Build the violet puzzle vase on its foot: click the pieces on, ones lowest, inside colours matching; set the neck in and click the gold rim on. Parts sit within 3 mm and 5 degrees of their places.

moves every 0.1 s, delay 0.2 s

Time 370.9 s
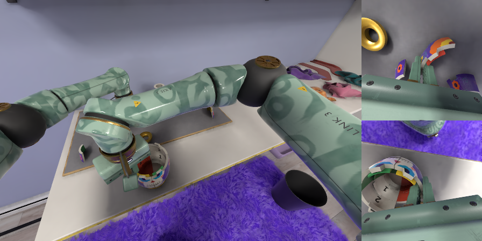C544 R462598284495600496429494430007e535536303 L441615355505600496422507562007e413553290

R500501499
hold
hold
hold
R500501499500500500500
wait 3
R500501499500500500523
hold
hold
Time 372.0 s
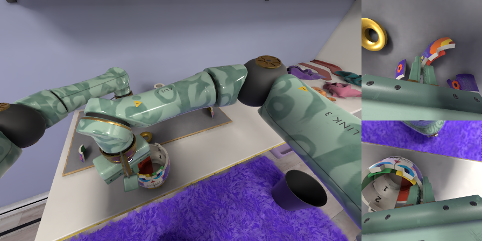C544 R462598284495600497429494430007e535536303 L441615355505600496422507562007e413553290

hold
R500499500 L500499500
R500492500 L500492500
R501484500 L501484498500501500500
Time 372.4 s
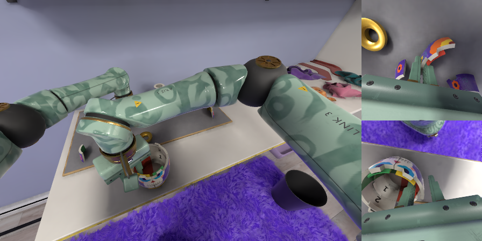C544 R462598284495600497429494430030e535536303 L441615355505600496422507562007e413553290

R502477500 L503478493500504500500
R505474502500502500500 L505476487500508500500
R516476509500506499500 L506476479500517500500
R528481515501513498500 L508477473500526500500
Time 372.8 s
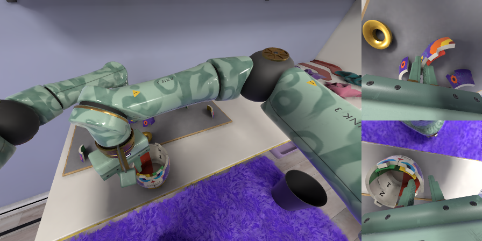C544 R462592284494600497429494430030e536532303 L441608354505600496423507564007e411549289

R538489520501527497500 L509480472499530500500
R542496522501538497506 L509483472499532500500
R539501521500544498500e539504504 L509486472499532500500
R535502518500546498500e533505502 L508487472499532501500
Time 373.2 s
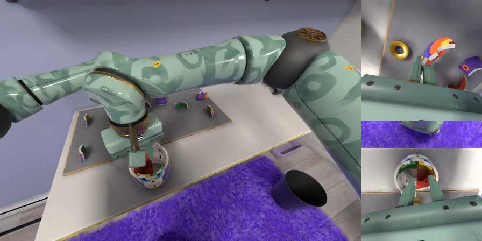C544 R473583290496600499414496448030e547526304 L444598344504600495449506586007e403545286

R533503517500546497500e529504500 L509487472499532501500
R533503517500546497500e530505499 L509488471500532500500
R533504516500546498500 L509489471500532500500
R533505517500546499500 L508490471499532500500
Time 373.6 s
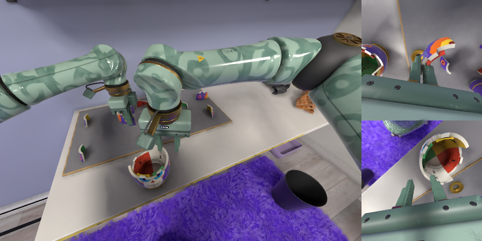C544 R489583299498600500401498514036e563528305 L448592332500600494495506600007e398543284

R533504517500546499500 L509490471499532500500
R533504517500546499500 L509490470499532500500
R532505517501546499500 L509491471499532501500
R532505517501546499500 L510492471500532500500
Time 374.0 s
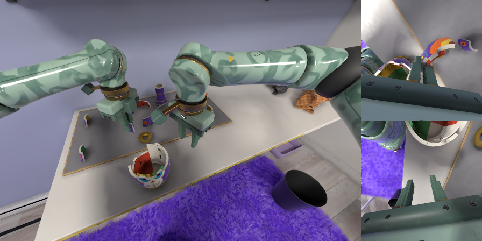C544 R504584307500600500434500575036e577532303 L452586319498600495542506590007e395541281

R533505517501546500500 L510492471500532500500
R533505517501547500500 L509492470499532500500
R533505517500547499500e524509489 L510493470499532501500
R532505517500546499500e522510489 L510494470499532500500
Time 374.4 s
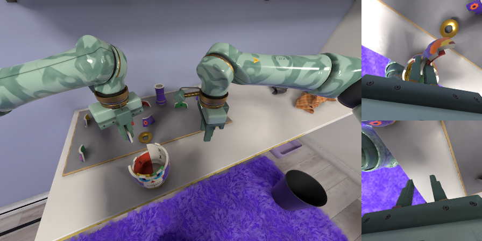C544 R519586315500600500499500600036e590536300 L456582307495600497579506561007e394540281

R532505518501546499500e520509489 L510494470499532500500
R532505518501546499500 L510495470500532500500
R533505517500546499500 L510496470500532500500e507492503
R533505517500546499500 L510497471499531500500e507490503
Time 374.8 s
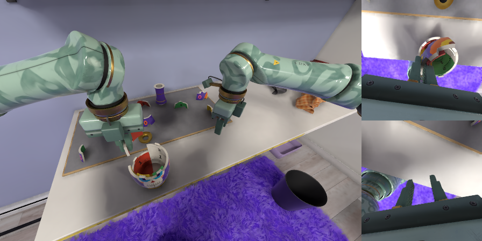C544 R533588323500600500565500576036e600541294 L460579294494600499598506517007e395540281

R533505517501546499500 L509498473499528500500e508490503
R533505518501546499500 L508499477499523500500e507490503
R532504517500546498500 L505499484500517500500e506492502
R533505517499546496500 L503500490500511500500
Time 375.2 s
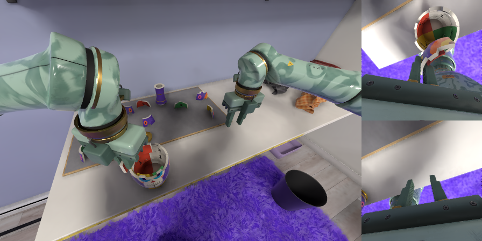C544 R548590331500600500599500515036e607545290 L465577282494600502595507471007e398538283

R533504517499546494500 L502501495
R533504516497545494500
R532504515495545494500
R532503514493545494500
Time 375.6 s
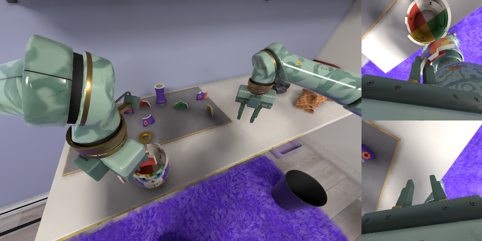C544 R563592339504600497585495447036e610547287 L467576277494600504589507454007e400536284

R531502514491544494500
R529502514490542496500
R525501512490538497500
R521500510491532499500
